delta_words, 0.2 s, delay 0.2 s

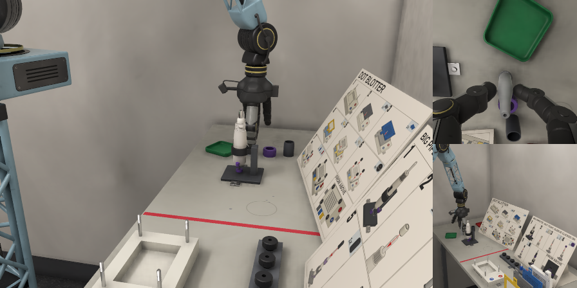R 107 371 1096, -1 100 0, 22 0 98, 23, tips 0 -25 176, 30 124 157, 0 22 178, -30 123 159. Base. Camera 1250, 0 34 94, 100 0 0

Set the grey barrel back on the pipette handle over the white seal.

R down 11 away 1 tipaway 0 close 6t500503500i500499501m500496500r500502498 B500500500
